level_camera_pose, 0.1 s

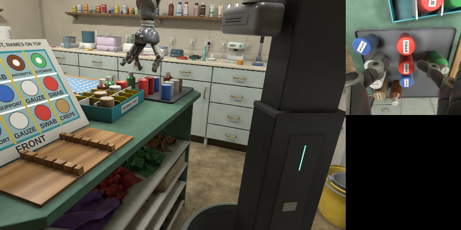R -114 162 1154, 0 100 0, -90 0 43, 55, tips 0 -40 176, 30 118 163, 0 38 178, -30 122 159. Base. Camera 1109, 2 33 95, 100 -5 0
R472541539500600500410500543055t500500500i500500500m500500500r500500500 B500500500

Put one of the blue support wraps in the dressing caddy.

R475541551500600500411500546056i500505496r500503497
